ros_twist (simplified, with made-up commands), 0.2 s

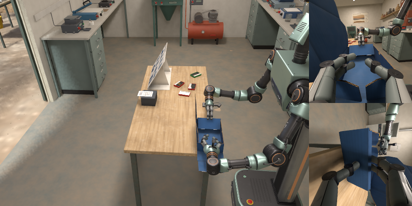R 483 -59 860, 0 92 -40, -1 40 92, 23, tips 0 -11 142, 12 29 147, -12 29 148. L 488 169 898, 0 -100 -6, -99 1 -12, 21, tips 0 19 143, 12 -19 145, -12 -20 145. Base. Camera 635 1362 1955, 13 -82 -56, -99 -13 -4

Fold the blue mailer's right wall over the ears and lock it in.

right_twist: {linear: {x: 0.000, y: 0.000, z: 0.000}, angular: {x: 0.00, y: 0.00, z: 0.00}}
right_gripper: {position: 0.008}
right_thumb: {thumb_x: 0.000, thumb_y: 0.000, thumb_z: 0.000}
right_index: {index_x: 0.000, index_y: 0.006, index_z: -0.003}
right_middle: {middle_x: 0.000, middle_y: 0.000, middle_z: 0.000}
left_twist: {linear: {x: -0.011, y: -0.035, z: 0.002}, angular: {x: 0.12, y: 0.06, z: -0.01}}
left_gripper: {position: 0.025}
left_thumb: {thumb_x: 0.000, thumb_y: 0.018, thumb_z: 0.015}
left_index: {index_x: 0.000, index_y: -0.010, index_z: 0.013}
left_middle: {middle_x: 0.000, middle_y: -0.008, middle_z: 0.012}
cmd_vel: {linear: {x: 0.000, y: 0.000}, angular: {z: 0.00}}
